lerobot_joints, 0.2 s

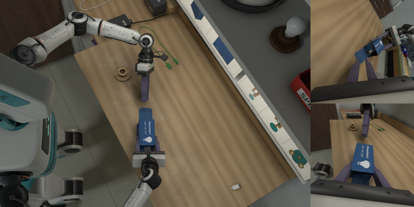R joints 70 37 -86 88 -67 44 -54, 506 4 28, 5 76 -65, 100 -6 0, 68. L joints 59 50 -61 74 -60 77 -9, 512 187 55, -5 -77 -64, -35 -59 73, 22. Torso joints 272. Base. Camera 374 -364 1373, 13 37 -92, 99 -9 10
{"right_j1.pos": 69.6, "right_j2.pos": 36.9, "right_j3.pos": -86.0, "right_j4.pos": 87.6, "right_j5.pos": -67.1, "right_j6.pos": 44.0, "right_j7.pos": -54.5, "right_grip.pos": 53, "left_j1.pos": 58.9, "left_j2.pos": 50.2, "left_j3.pos": -61.4, "left_j4.pos": 74.4, "left_j5.pos": -60.0, "left_j6.pos": 76.7, "left_j7.pos": -9.1, "left_grip.pos": 17, "t1.pos": 272.3, "forward.pos": 0.0, "left.pos": 0.0, "turn_left.pos": 0.0}

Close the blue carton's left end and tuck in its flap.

{"right_j1.pos": 69.5, "right_j2.pos": 36.8, "right_j3.pos": -86.0, "right_j4.pos": 87.3, "right_j5.pos": -67.0, "right_j6.pos": 44.2, "right_j7.pos": -54.5, "right_grip.pos": 48, "left_j1.pos": 59.6, "left_j2.pos": 50.6, "left_j3.pos": -62.2, "left_j4.pos": 73.2, "left_j5.pos": -59.1, "left_j6.pos": 77.1, "left_j7.pos": -1.3, "left_grip.pos": 14, "t1.pos": 272.2, "forward.pos": -0.1, "left.pos": 0.0, "turn_left.pos": 0.0}
